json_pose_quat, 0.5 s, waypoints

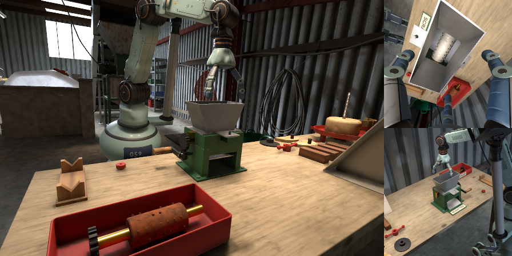R 437 175 278, 2 0 -100, 100 0 2, 141, tips 0 -78 147, 68 39 147, -68 39 147. Base. Camera 996 -246 314, -85 48 -22, 49 87 5
{"arm": {"position": [0.437, 0.175, 0.278], "rotation": [0.008, 0.706, 0.708, 0.006], "gripper": 0.141, "thumb": [0.000, -0.078, 0.147], "index": [0.068, 0.039, 0.147], "middle": [-0.068, 0.039, 0.147]}, "base": [0.000, 0.000, 0.000]}

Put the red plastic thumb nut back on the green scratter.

{"arm": {"position": [0.411, 0.113, 0.289], "rotation": [0.008, 0.706, 0.709, 0.006], "gripper": 0.111, "thumb": [0.000, -0.064, 0.147], "index": [0.052, 0.030, 0.147], "middle": [-0.053, 0.031, 0.147]}}
